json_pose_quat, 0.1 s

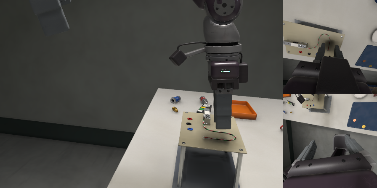R 313 -97 347, 28 33 -90, 15 -94 -30, 94. L 602 78 145, 11 -3 -99, -17 -99 1, 32. Camera 407 -518 351, 5 96 -26, 100 -3 5
{"right": {"position": [0.313, -0.097, 0.347], "rotation": [0.164, -0.974, -0.051, -0.150], "gripper": 0.094}, "left": {"position": [0.602, 0.078, 0.145], "rotation": [0.009, 0.995, -0.084, 0.056], "gripper": 0.032}}

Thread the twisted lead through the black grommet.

{"left": {"position": [0.605, 0.075, 0.143], "rotation": [0.007, 0.993, -0.097, 0.065], "gripper": 0.029}}
